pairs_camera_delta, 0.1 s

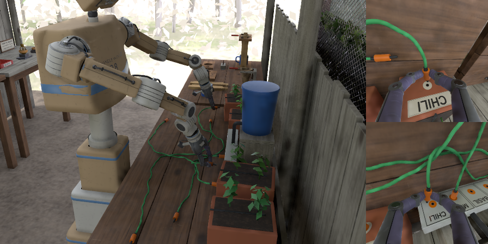R 110 171 1448, 42 74 53, 26 -66 71, 7, tips 0 -10 145, 0 14 145. L 179 -90 2000, 35 73 59, -2 -62 78, 9, tips 0 11 145, 0 -14 146. Base. Camera 809, 0 -91 -41

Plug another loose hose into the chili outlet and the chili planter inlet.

R: position x=+9 y=+5 z=+12 rotation rx=+1.5 ry=-5.2 rz=-2.8 grip=-7 thumb thumb_x=+0 thumb_y=+30 thumb_z=-19 index index_x=+0 index_y=-43 index_z=-31 | L: position x=+5 y=+4 z=+5 rotation rx=+0.9 ry=+4.2 rz=+2.0 grip=-9 thumb thumb_x=+0 thumb_y=-22 thumb_z=-13 index index_x=+0 index_y=+34 index_z=-20 | base forward=+0 left=+0 turn_left=+0.0
